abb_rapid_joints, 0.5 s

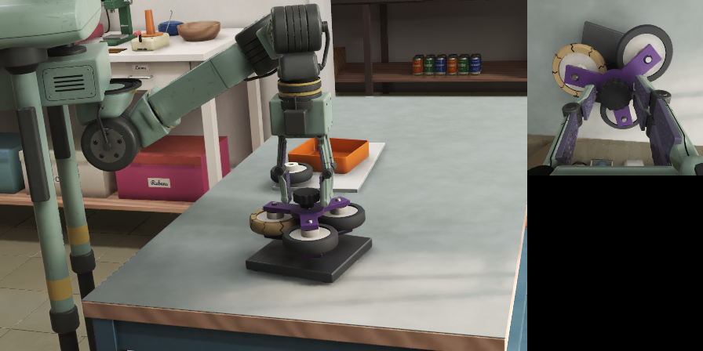R joints 8 118 84 81 63 100 -164, 553 -430 112, 0 0 -100, 95 -31 0, 49. Torso joints 554. Base. Camera 426 -1685 543, 5 95 -30, 99 -7 -7
MoveAbsJ [7.8,117.9,84.2,80.7,63.0,99.6,-163.9], vmax, fine, tool0;
g_MoveTo 49.1;
Set_torso [553.5];
Set_base [0.0,0.0,0.0];

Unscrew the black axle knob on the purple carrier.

MoveAbsJ [8.2,113.6,79.3,81.0,67.7,103.2,-117.7], vmax, fine, tool0;
